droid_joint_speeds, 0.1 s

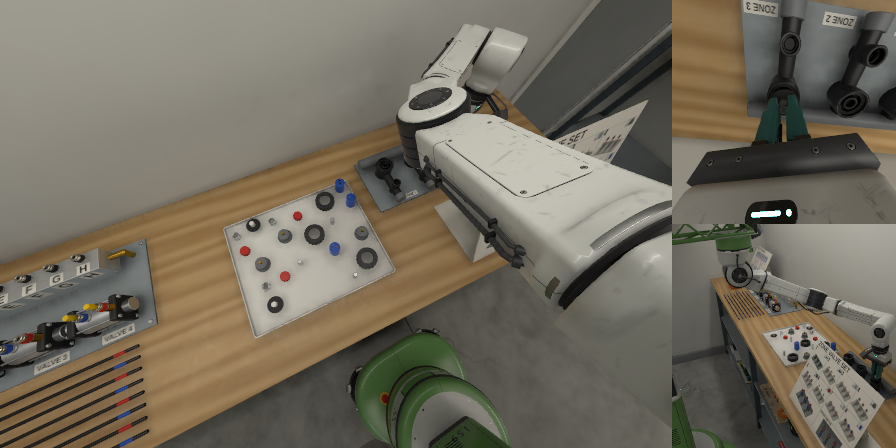R joints 8 62 75 55 -58 -85 -75, 785 -385 94, 0 0 -100, -24 97 0, 13. Torso joints 593. Base. Head -28 68. Camera 493 168 628, 33 -18 -93, -47 -88 0

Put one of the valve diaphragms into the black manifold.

[0.05, -0.04, -0.02, -0.13, 0.03, 0.08, 0.06, 1.00, 0.000, 0.000, 0.000, 0.00, 0.00, 0.00]
